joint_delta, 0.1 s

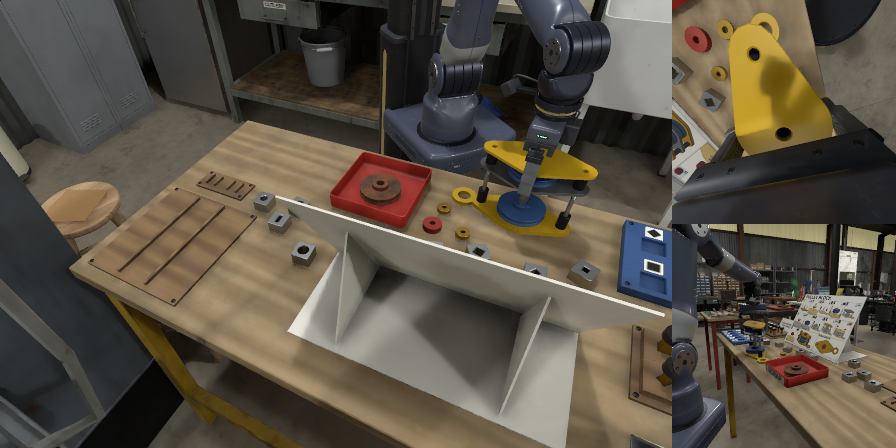R joints 13 21 86 0 72 -49, 469 -94 113, 1 0 -100, -58 81 -1, 101. Torso joints 380. Camera 916 -630 607, -67 22 -70, 36 93 -6

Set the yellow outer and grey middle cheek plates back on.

R500500501500499500490
